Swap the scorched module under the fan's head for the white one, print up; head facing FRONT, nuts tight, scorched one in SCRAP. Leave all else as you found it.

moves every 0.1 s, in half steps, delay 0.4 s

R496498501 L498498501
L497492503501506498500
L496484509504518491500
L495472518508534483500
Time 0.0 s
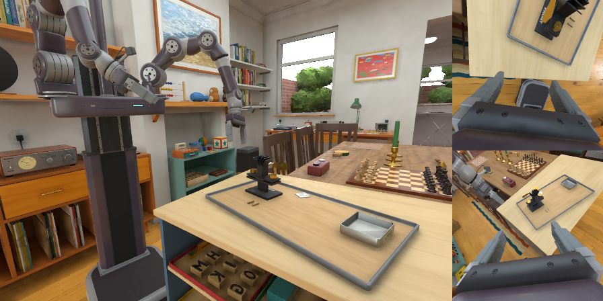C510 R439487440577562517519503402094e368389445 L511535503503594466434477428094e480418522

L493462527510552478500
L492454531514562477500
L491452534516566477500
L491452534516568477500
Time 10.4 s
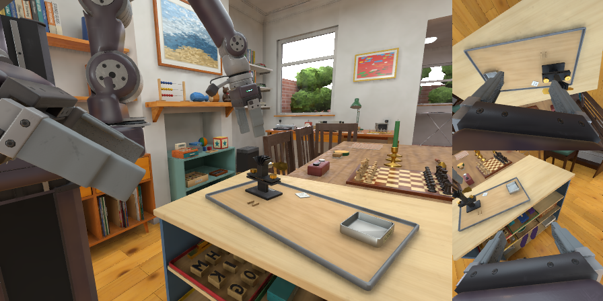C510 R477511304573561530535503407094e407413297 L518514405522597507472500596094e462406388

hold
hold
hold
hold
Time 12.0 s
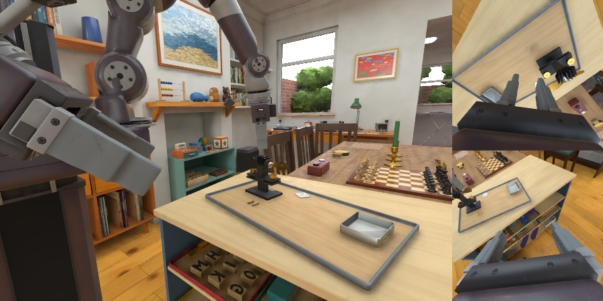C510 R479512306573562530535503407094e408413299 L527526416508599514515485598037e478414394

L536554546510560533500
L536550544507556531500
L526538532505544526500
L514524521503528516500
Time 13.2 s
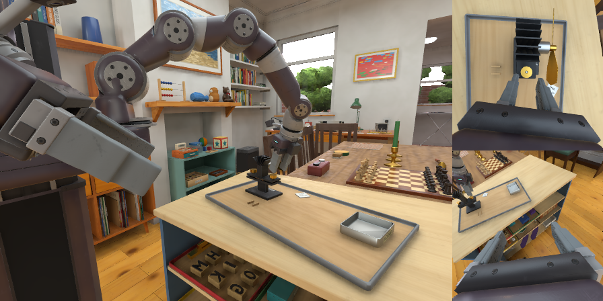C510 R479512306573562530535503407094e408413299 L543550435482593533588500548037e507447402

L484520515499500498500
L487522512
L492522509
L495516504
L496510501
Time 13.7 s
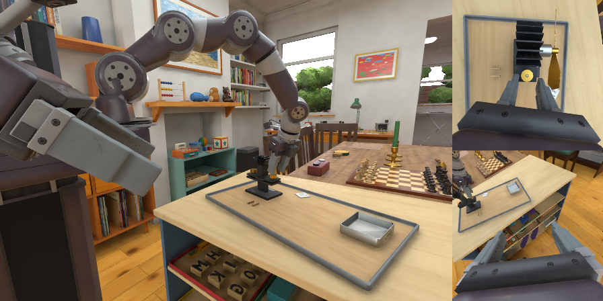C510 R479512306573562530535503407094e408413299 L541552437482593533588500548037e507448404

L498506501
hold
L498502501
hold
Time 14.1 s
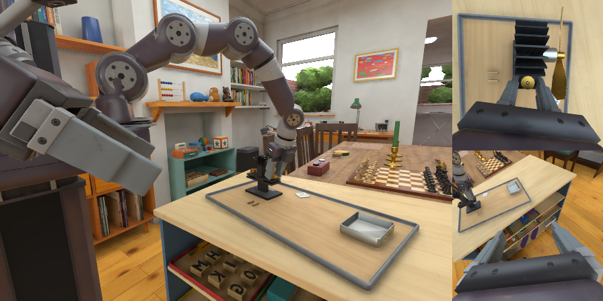C510 R479512306573562530535503407094e408413299 L540557439482593533588500548037e508451405

hold
L498498501499510504500
L498492501496518507463
L498492499497514505500
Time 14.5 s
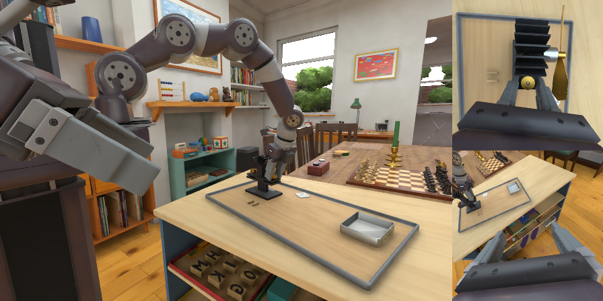C510 R478512306573562530535503407094e408413299 L540558439483593533588500548036e508451405

hold
hold
hold
L498498499
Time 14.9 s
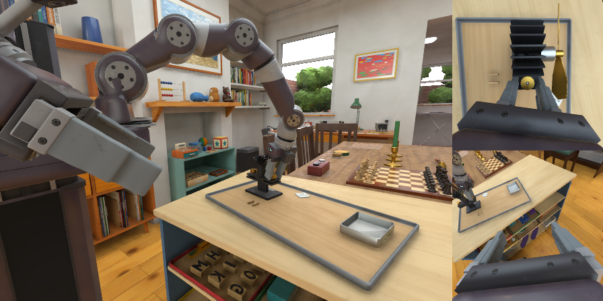C510 R479512306573562530535503407094e408413299 L540557439482593533591503542035e508451405

L498500499500498500500
L498500499499484498500
L498500499501470496500
L498500499503464495500
L498500499505462494500
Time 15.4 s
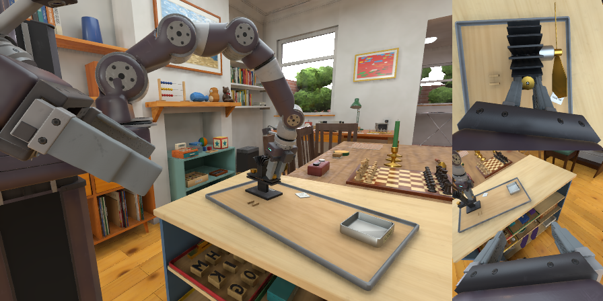C510 R479512306573562530535503407094e408413299 L540557439482593533592503540025e508451405

L498500499505462494500
L498500499505466494500
L498500501503480497500
L498500501501492498500
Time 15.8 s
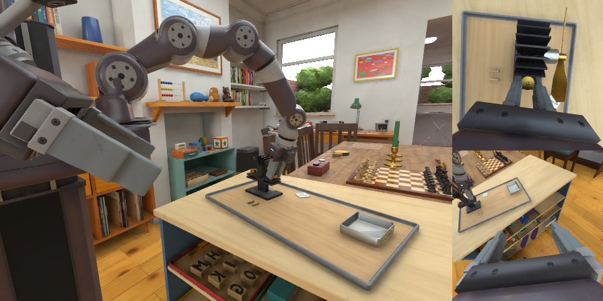C510 R479512306573562530535503407094e408413299 L540557439478593530583502555025e508452406

hold
hold
L498498499505500496508
L498494499508494491500
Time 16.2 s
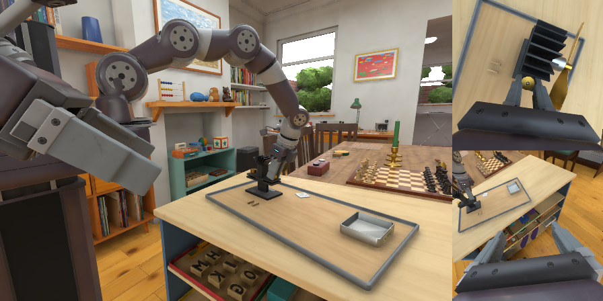C510 R479512306573562530535503407094e408413299 L540557439474593527569498572025e509455407

L498494499515462481500
L498494501521424473500
L498496501525406470500
L498496501525402470508
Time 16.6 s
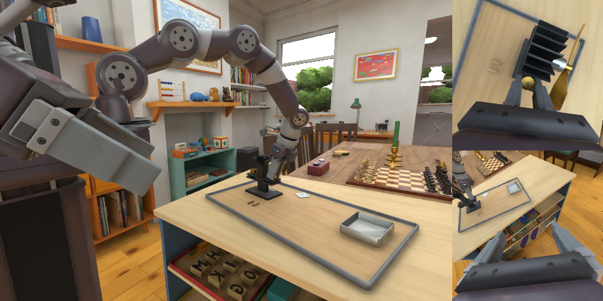C510 R479512306573562530535503407094e408413299 L540557439475593528568497573025e509454407

L498498501524402468500
L498498501526400467500
L498498501526402467500
L498498501526402467500
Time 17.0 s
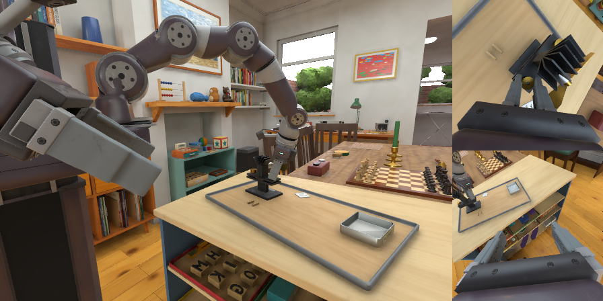C510 R479512306573562530535503407094e408413299 L540557439477593529526477594026e508453406

L498498501524402468500
L498498501524402468500
L496498501524400468500
L496498501524402468500
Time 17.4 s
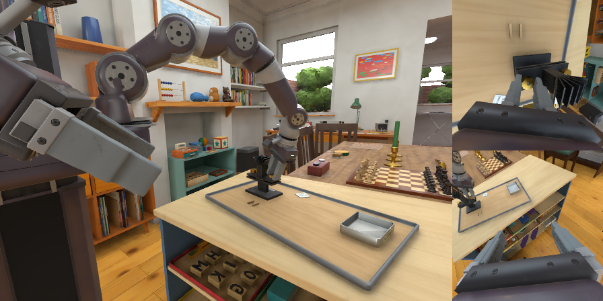C510 R479512306573562530535503407094e408413299 L540557439477593530453463580026e508454406

L496498501524402468500
L496496501524404468500
L496498499520424475500
L498498499514448483500
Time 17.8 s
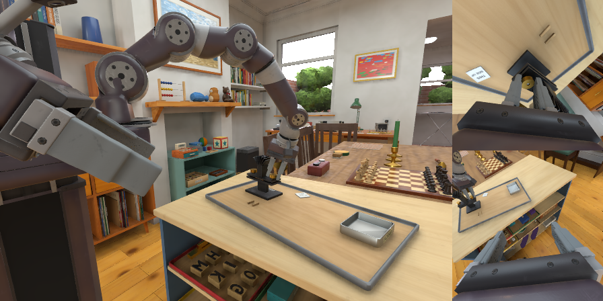C510 R479512306573562530535503407094e408413299 L540557439477593530406471519027e507454406

L498498499507468490500
L498498499504482493510
L498498499501494498508
hold
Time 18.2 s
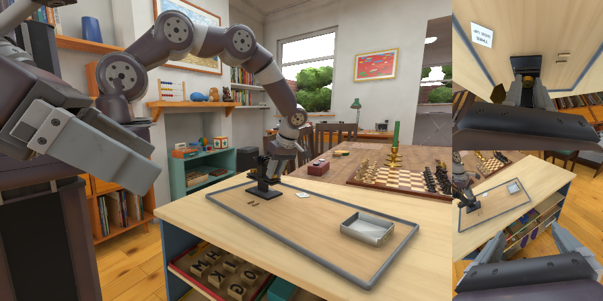C510 R479512306573562530535503407094e408413299 L540557439478593530412494453025e506455405

L498498501500500500500
hold
hold
hold
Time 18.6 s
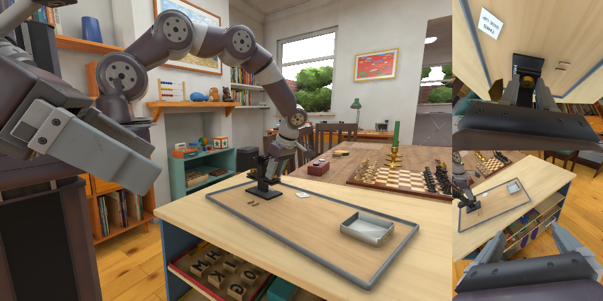C510 R479512306573562530535503407094e408413299 L540557439478593530420500440033e506455405

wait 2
L498496499491540513500
L498496499481580526500
L498498499475596530500
L498498501475598530500
L498496501475598530500
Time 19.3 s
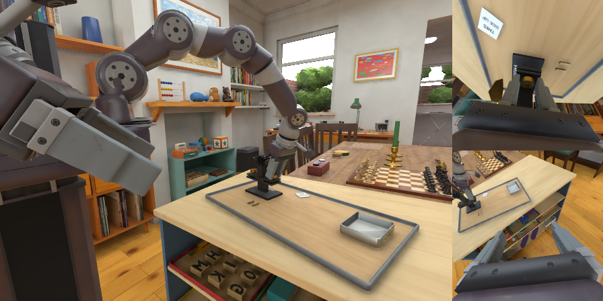C510 R479512306573562530535503407094e408413299 L540557439478593530418499442033e506455405

L496498499476598532500
L498498501476598532500
L498498499476598532500
L498498499476600532500
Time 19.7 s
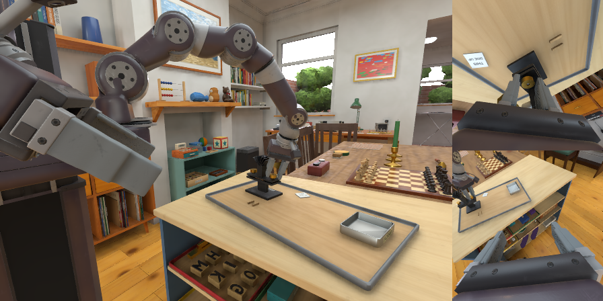C510 R479512306573562530535503407094e408413299 L540557439478593530404474511033e507454405

L498498501475598530500
L498498501475598530500
L498498501476600532500
L498498499478598531500
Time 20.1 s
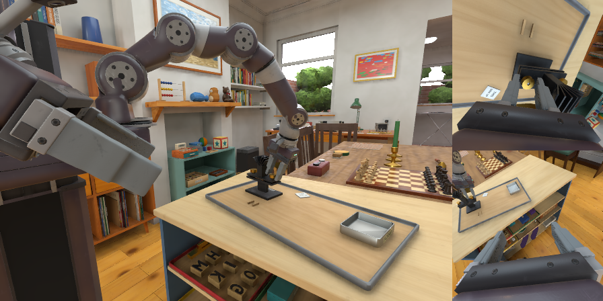C510 R479512306573562530535503407094e408413299 L540557439477593530445463575033e507454406

L498496499475596530500
L498496499475598530500
L498498501475598530500
L496498501478598531500
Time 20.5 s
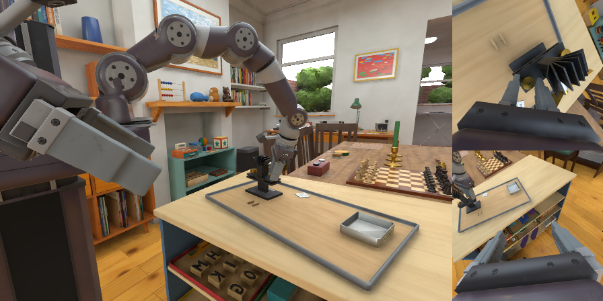C510 R479512306573562530535503407094e408413299 L540557439477593530519474595033e508453406

L496498501476598532500
L498498499476600532500
L498498499476600532500
L498496501475598530500
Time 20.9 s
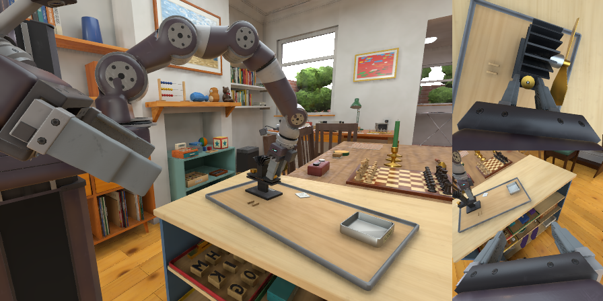C510 R479512306573562530535503407094e408413299 L540557439478593530580500560033e508453406

L498496501475598530500
L498498499475598530500
L498498499477592530500
L498498501487558518500
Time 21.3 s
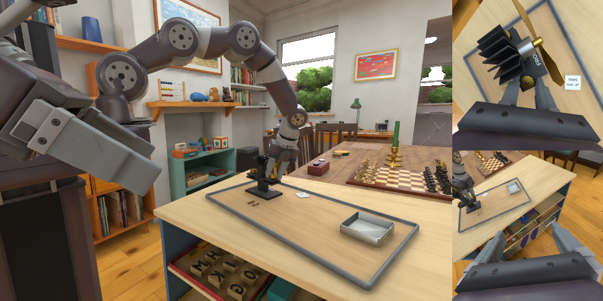C510 R479512306573562530535503407094e408413299 L540557439477593530596527489033e509452406

L498498501495522506500
hold
L498496501500500500497
L498496501500500500496
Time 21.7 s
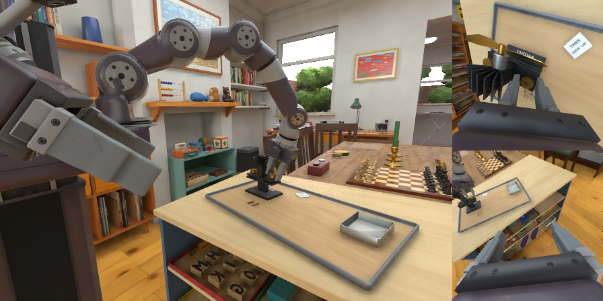C510 R479512306573562530535503407094e408413299 L540557439477593530559538429033e509452406

hold
L498498499499498498497
hold
L498498499500500500497
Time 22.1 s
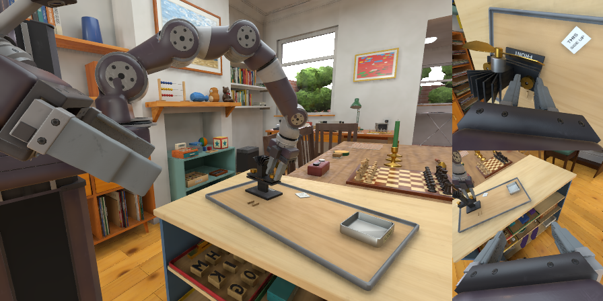C510 R479512306573562530535503407094e408413299 L540557439477593530556538426029e509452406

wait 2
L498498499501492498496
L498498499511458486508
L498498499519420474500
L498498501524402468500
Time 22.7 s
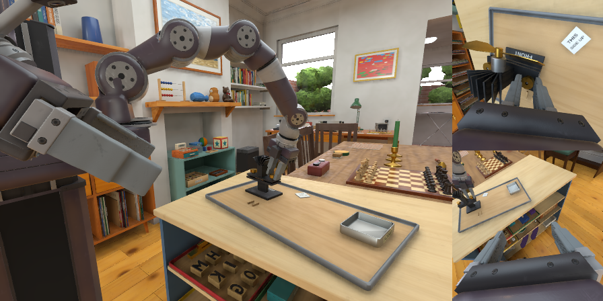C510 R479512306573562530535503407094e408413299 L540557439478593530556537426026e509452406

L496498501526398467500
L496498501526398467508
L498498501525396466500
L498498501525396466500
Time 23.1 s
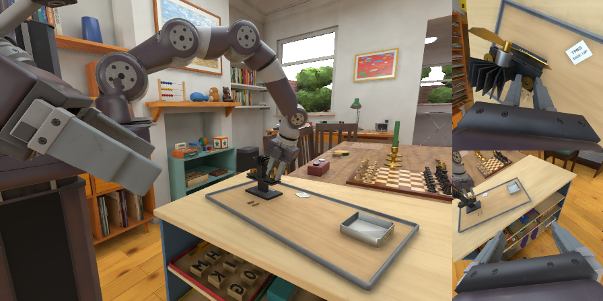C510 R479512306573562530535503407094e408413299 L540557439477593530579535449026e509452406

L498498499524398468500
L498498499524398468500
L498498499526398467508
L498498501526398467508
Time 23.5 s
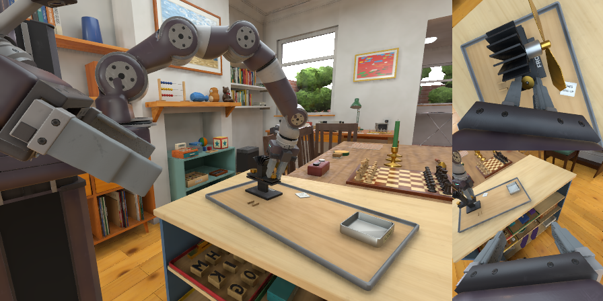C510 R479512306573562530535503407094e408413299 L540557439478593530596515524026e508452406

L498496501525396466500
L498496501525398466508
L498496501526396467500
L498498501526398467500
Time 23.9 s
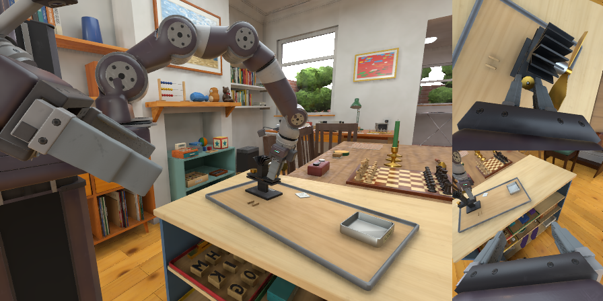C510 R479512306573562530535503407094e408413299 L540557439477593530553486583026e508453406

L498498501526398467500
L498498501525398466500
L498498499525398466500
L498498499525398466500
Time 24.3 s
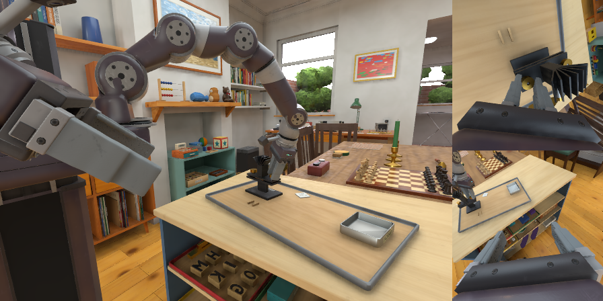C510 R479512306573562530535503407094e408413299 L540557439477593530476465591027e507454406

L498498499524398468500
L498498499523398466508
L498498501524402468500
L498498501519422474500
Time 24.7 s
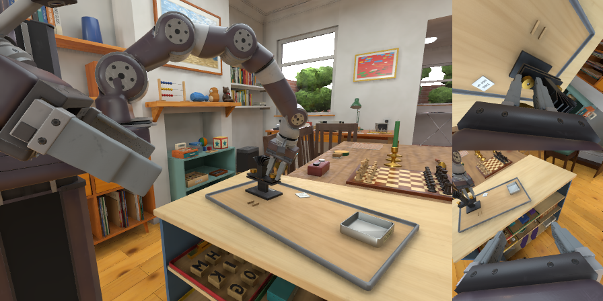C510 R479512306573562530535503407094e408413299 L540557439477593530415466540027e507454406

L498498501513446482500
L498498501509468489500
L498498501505482494510
L498498499501492498508
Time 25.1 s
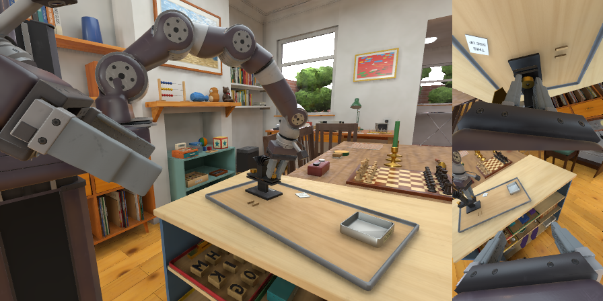C510 R479512306573562530535503407094e408413299 L540557439477593530407488466026e506455405

hold
hold
hold
hold
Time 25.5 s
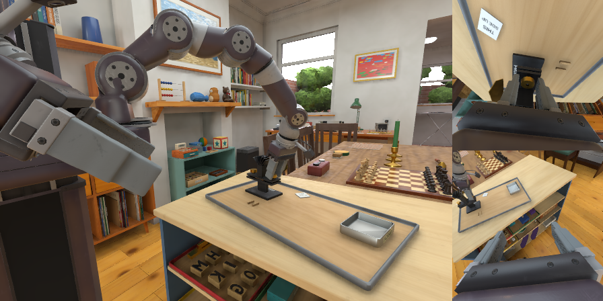C510 R479512306573562530535503407094e408413299 L540557439478593530420500440035e506455405

hold
L498496501491542513500
L498496501481582526500
L498498499476598532500
L498498499475596530500
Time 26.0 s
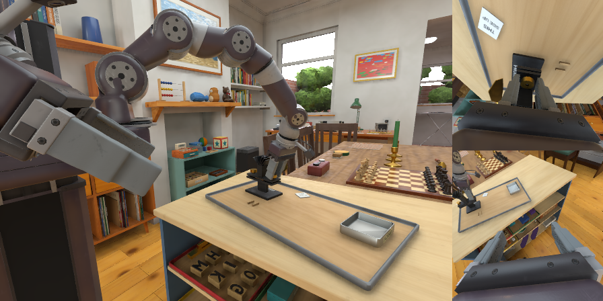C510 R479512306573562530535503407094e408413299 L540557439478593530421500439033e506455405

L498498501475598530500
L498498501476600532500
L498498499476598532500
L496498499476598532500
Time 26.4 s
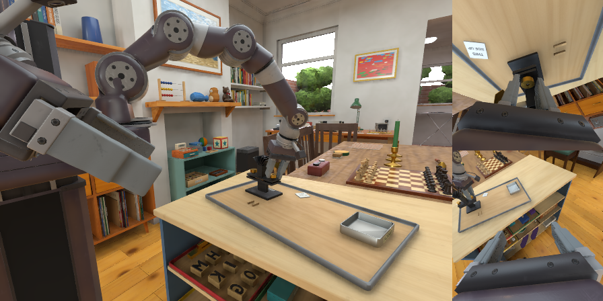C510 R479512306573562530535503407094e408413299 L540557439477593530403479492033e506455405

L498496501475598530500
L498498501475598530500
L498498499476598532500
L496498499476598532500
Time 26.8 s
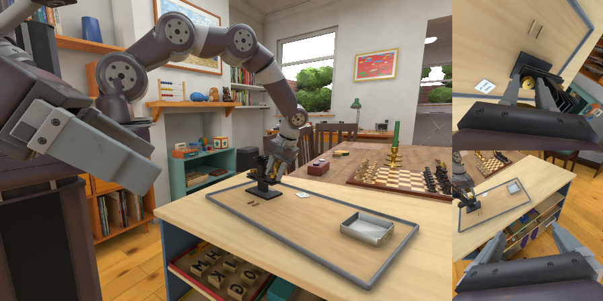C510 R479512306573562530535503407094e408413299 L540557439477593530431463562033e507454405

L498496499476600532500
L498498501475598530500
L498498501475598530500
L498498501475598530500
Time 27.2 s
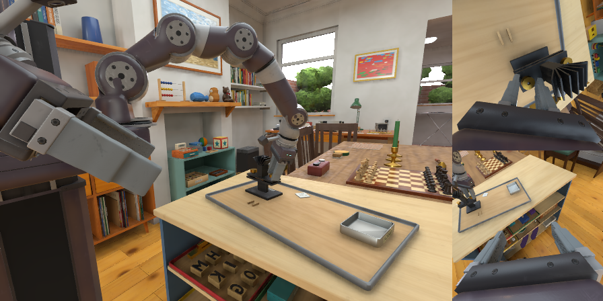C510 R479512306573562530535503407094e408413299 L540557439477593530499469595033e508454406

L498496499477598530500
L498496499478598531500
L498498499476600532500
L498498501476598532500
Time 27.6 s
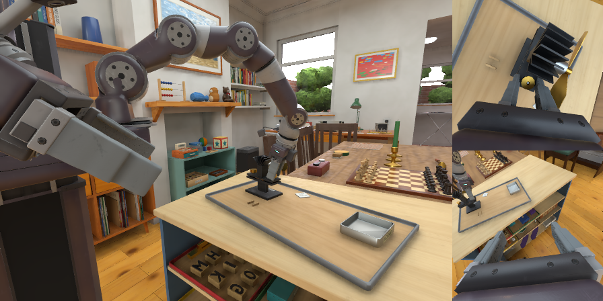C510 R479512306573562530535503407094e408413299 L540557439477593529568494573033e508453406

L496498501475598530500
L498498501475598530500
L498496501475598530500
L498498499479592529500
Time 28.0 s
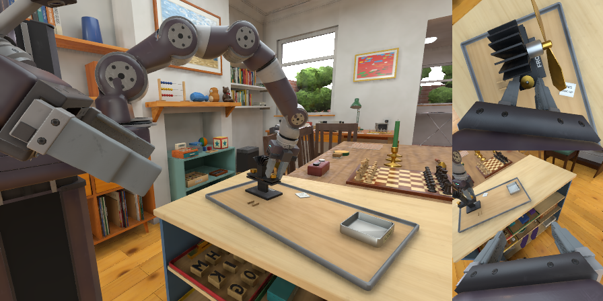C510 R479512306573562530535503407094e408413299 L540557439477593530597521507033e508453406

L498498499487560518500
hold
L496498501498502501500
L496498501500500500497
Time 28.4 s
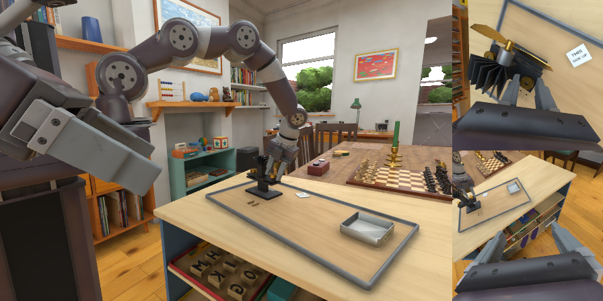C510 R479512306573562530535503407094e408413299 L540557439478593530570537439033e509452406

hold
L498498499500500500497
hold
L498498499500498500497
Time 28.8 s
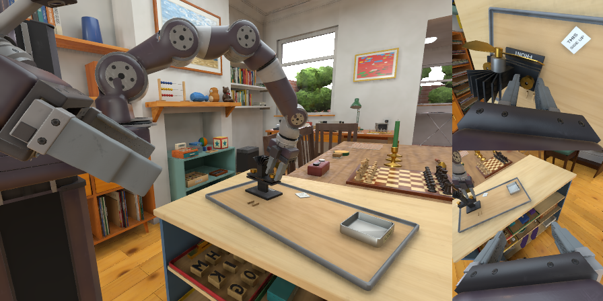C510 R479512306573562530535503407094e408413299 L540557439478593530556537426033e509452406

hold
L498498499501492498500
L498498499510458485500
L498498501519420474500
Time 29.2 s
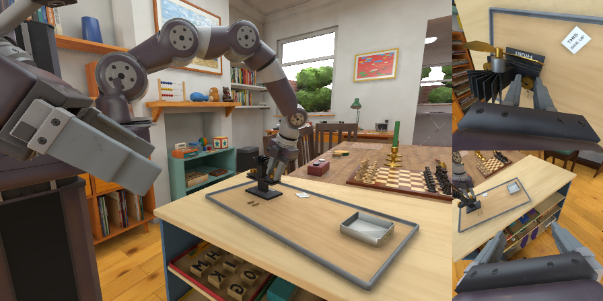C510 R479512306573562530535503407094e408413299 L540557439477593530556538426027e509452406

L498498501524402468500
L498496501526398467500
L498496501526398467500
L498496501525398466500
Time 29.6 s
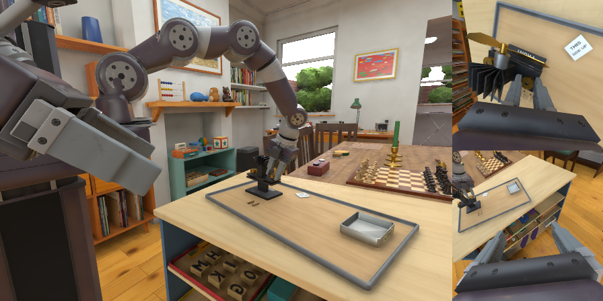C510 R479512306573562530535503407094e408413299 L540557439478593530572536441026e509452406

L498498501525398466500
L498498499524398468500
L498498499524396468500
L498500501526398467497
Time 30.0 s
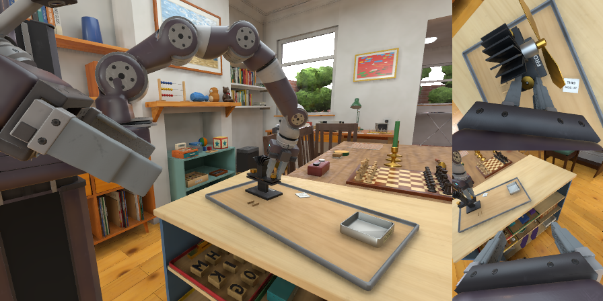C510 R479512306573562530535503407094e408413299 L540557439477593530597519515026e508453406

L498498501525398466508
L498496501525398466508
L498496499526398467500
L498498499526396467508
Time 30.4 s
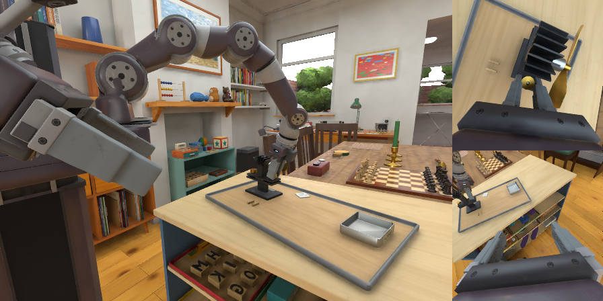C510 R479512306573562530535503407094e408413299 L540557439477593530561490579026e508453406

L498498501525396466500
L498498501526398467500
Re498500501 L498498501524398468500e502498501
L498498499523398466500
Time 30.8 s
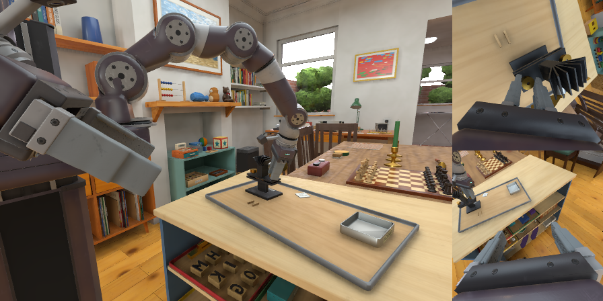C510 R479512306573562530535503407094e408413299 L540557439477593530486467593027e507454406

L498498499525398466500
L498498499526398467500
L498498499526398467500
L498498499524400468500
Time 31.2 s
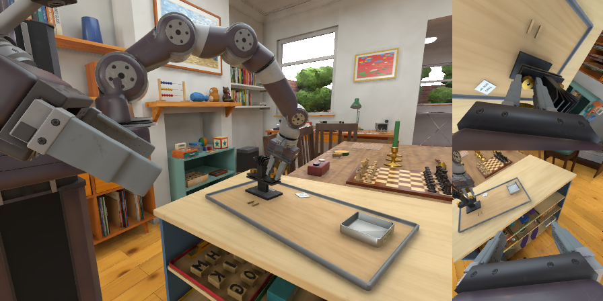C510 R479512306573562530535503407094e408413299 L540557439477593530420465549027e507454406

L498498501519422474500
L496498501513446482500
L496498501509468489500
L496496501505482494510
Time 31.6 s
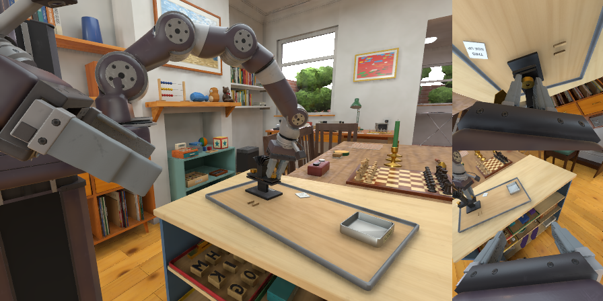C510 R479512306573562530535503407094e408413299 L540557439477593530405485474026e507454405

L498496499501494498508
hold
L498498499500500500500
hold
